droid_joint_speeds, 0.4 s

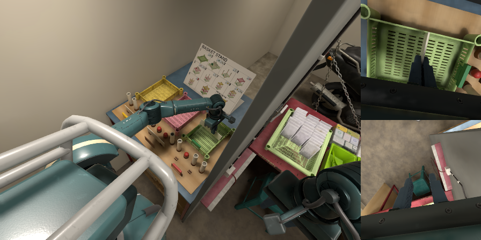R joints 132 41 -93 104 -52 106 -113, 359 -162 471, 0 0 -100, 0 100 0, 32. L joints 68 24 -65 53 -106 84 -58, 608 197 107, 2 -18 -98, -99 -15 0, 2. Torso joints 467. Base. Camera 140 -69 897, 37 44 -82, 81 -59 5

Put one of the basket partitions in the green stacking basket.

[0.00, 0.00, 0.00, 0.00, 0.00, 0.00, 0.00, 0.71, -0.02, -0.02, -0.01, -0.04, -0.01, -0.04, -0.02, 1.00, 0.000, 0.000, 0.000, 0.000]
